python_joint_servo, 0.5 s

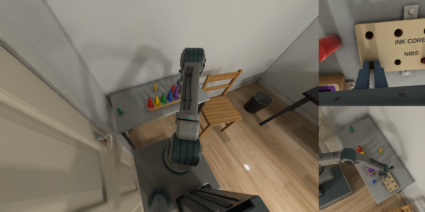R joints 26 59 -5 80 6 42 -38, 585 -299 33, -1 0 -100, 7 -100 0, 8. Torso joints 595. Base. Head -19 55. Camera -8 127 775, 54 -18 -82, -32 -95 0
arm.servo_j([0.462, 1.022, -0.086, 1.391, 0.102, 0.739, -0.655])
arm.gripper.move(0.008)
torso.move(0.595)
base.move(0.000, 0.000, 0.000)
head.move(-0.330, 0.966)

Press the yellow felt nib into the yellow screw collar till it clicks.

arm.servo_j([0.441, 0.823, -0.097, 1.429, 0.085, 0.899, -0.632])
arm.gripper.move(0.000)
